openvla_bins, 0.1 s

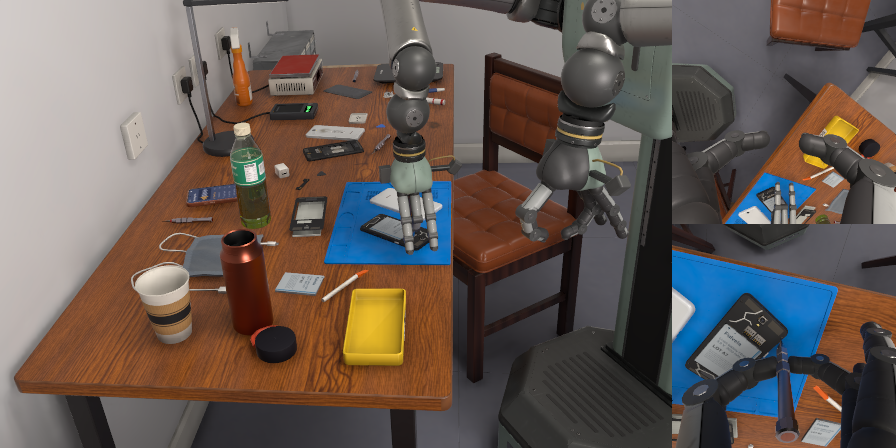R 148 1 1408, 8 87 49, 14 48 -87, 5, tips 0 -13 129, 23 81 144, 0 10 131, -23 81 144. L 310 21 1030, -9 90 42, -92 9 -38, 26, tips 0 23 129, 23 -102 129, 0 -21 131, -23 -102 129. Base. Camera 770, -8 -87 -49

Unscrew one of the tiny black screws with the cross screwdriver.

129 129 128 125 89 105 0 128 128 128 128 128 128 128 128 128 128 128 128 128 128 128 128 128 128 54 128 128 128 128 128 128 128 128 128 128 128 128 128 128 128
